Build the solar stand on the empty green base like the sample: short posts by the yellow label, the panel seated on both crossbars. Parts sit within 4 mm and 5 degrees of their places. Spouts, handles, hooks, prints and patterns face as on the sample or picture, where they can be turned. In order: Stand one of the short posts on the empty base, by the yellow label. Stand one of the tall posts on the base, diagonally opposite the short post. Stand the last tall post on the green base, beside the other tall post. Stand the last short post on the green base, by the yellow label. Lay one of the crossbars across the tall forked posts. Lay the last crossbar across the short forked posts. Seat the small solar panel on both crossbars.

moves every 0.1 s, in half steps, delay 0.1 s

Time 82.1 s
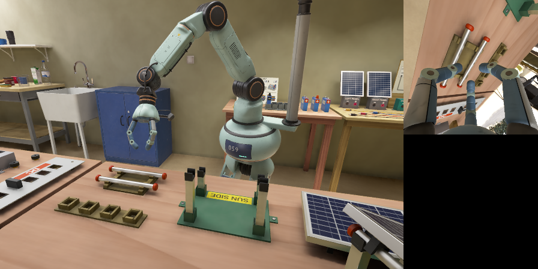C518 R445571431495588453477453415037t500473646i523513646m477513647e504455487

R473548529499502513500
R485540509
R494526493
R497514492
R500504496
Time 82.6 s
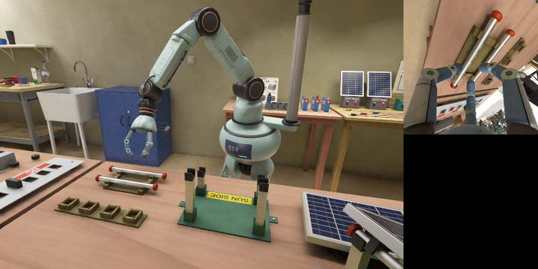C518 R440580434489587452479451416037t500473646i523513646m477513647e499459486

hold
hold
hold
R501516489
R502532481
R500542476
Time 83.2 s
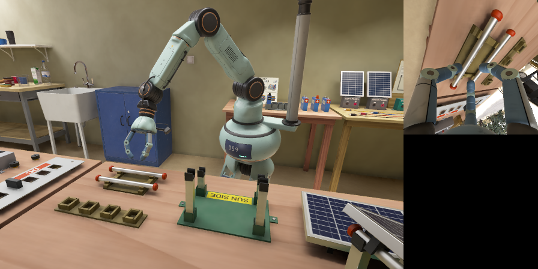C518 R441582432490587452479451416037t500473646i523513646m477513647e497462484

R497542477
R496534480
R498524486
R499512493
hold
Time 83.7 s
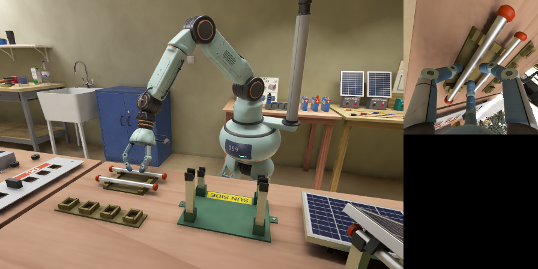C518 R440591427490587452479451416037t500473646i523513646m477513647e494467480

R500500500
Rt500506500i495497500m505497500
Rt500512500i490494500m510494500
Rt500512500i490494500m511494500
Rt500502499i496498498m504497498
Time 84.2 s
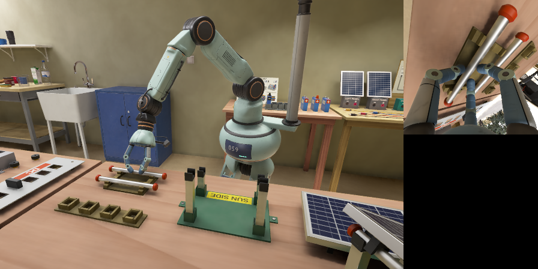C518 R440591427489587452479451416021t500482647i516510647m484510647e494467480

Rt500504497i494496496m506495496
Rt500508495i490493493m510493493
hold
Rt500509496i493494496m507494496
hold
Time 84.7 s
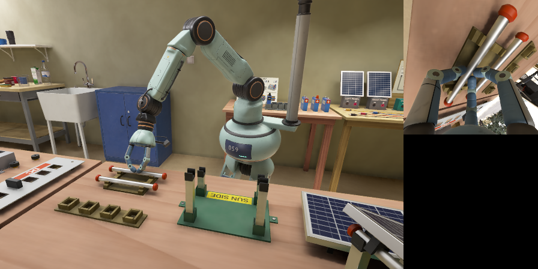C518 R440591427489587452479451416012t500482646i509508643m491508643e494467480

hold
R500482500
R503464497
R517454488497500501500
R532452473495500502500
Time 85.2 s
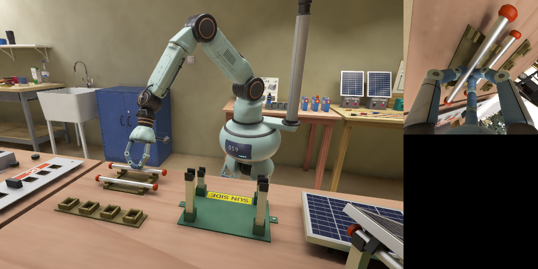C518 R441585426489587451479450416011t500482646i508508643m492508643e497463481

R552450458492500503500
R565452449490500502500
R572454443488500501500
R574454439488500503500
R576458440488500503500
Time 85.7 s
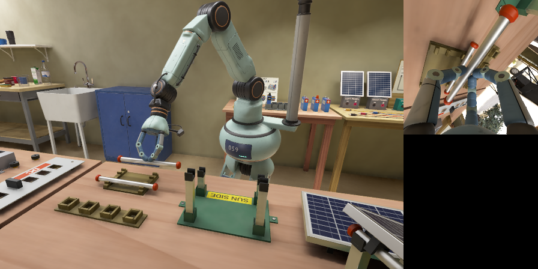C518 R458572412486581443480442421010t500482646i508508643m492508643e511454480

R577460438488500501500
R576462440488500501500
R577462438488500503500
R577464438488500503500
R579466437488500501500
